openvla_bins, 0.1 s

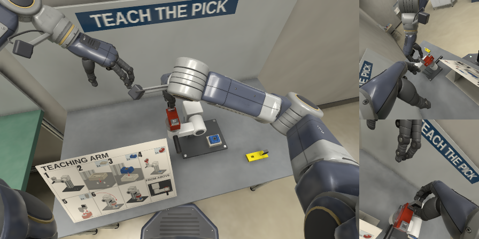R -30 -60 547, -2 51 86, -25 -84 49, 15, tips 15 31 124, 25 61 125, 6 62 126, -10 43 56, -22 42 51. L -199 -108 493, 0 54 84, -100 0 0, 87, tips 15 4 125, 24 -97 126, 6 -98 125, -10 -40 66, -21 -39 60. Base. Head 0 57. Camera 790, 0 -54 -84

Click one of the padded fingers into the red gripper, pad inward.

128 128 128 128 128 128 75 128 129 128 128 128 128 128 127 128 128 129 130 129 126 130 128 128 128 128 128 128 230 128 128 128 128 128 128 128 128 128 128 128 128 128 128 128 128 128 128 128 128
